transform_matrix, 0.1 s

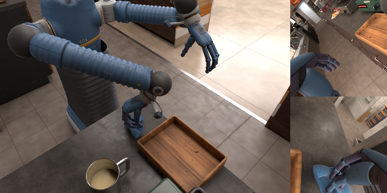R 840 -152 939, 3 3 -100, -69 -72 -4, 10, tips 15 23 144, 24 48 142, 6 47 143, -10 47 138. L 858 157 1117, 0 0 -100, -100 0 0, 116, tips 15 27 139, 23 -111 142, 6 -111 142, -10 -112 137. Camera 1292 -465 1651, -55 44 -71, 65 76 -2
right matrix: 0.720 -0.694 0.030 0.840 -0.694 -0.719 0.028 -0.152 0.002 -0.041 -0.999 0.939; gripper: 0.010; thumb: 0.015 0.023 0.144; index: 0.024 0.048 0.142; middle: 0.006 0.047 0.143; ring: -0.010 0.047 0.138
left matrix: 0.000 -1.000 -0.002 0.858 -1.000 0.000 0.000 0.157 0.000 0.002 -1.000 1.117; gripper: 0.116; thumb: 0.015 0.027 0.139; index: 0.023 -0.111 0.142; middle: 0.006 -0.111 0.142; ring: -0.010 -0.112 0.137

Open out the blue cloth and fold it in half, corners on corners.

right matrix: 0.720 -0.694 0.028 0.840 -0.694 -0.719 0.027 -0.152 0.002 -0.039 -0.999 0.936; gripper: 0.004; index: 0.023 0.042 0.142; middle: 0.006 0.041 0.142; ring: -0.010 0.042 0.138
left matrix: 0.000 -1.000 -0.001 0.859 -1.000 0.000 0.001 0.157 -0.001 0.001 -1.000 1.117
